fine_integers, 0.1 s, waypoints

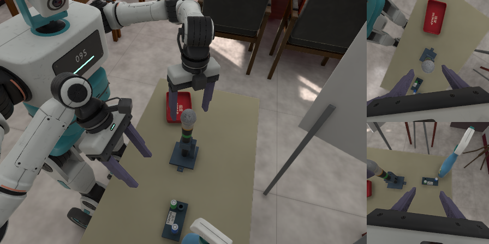R 442 -202 243, 46 4 -89, 10 -100 0, 80. L 491 20 261, 0 0 -100, 70 71 0, 93. Base. Camera 637 -461 803, -21 61 -76, 92 38 5
44220,-20230,24299,-30276,-1480,-7352,7980,49117,2039,26069,11899,29064,-6,9300,0,0,0

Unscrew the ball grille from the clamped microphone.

44221,-20188,24289,-30278,-1483,-7353,7980,49069,2076,26028,11775,29053,14,9300,-14,-9,0
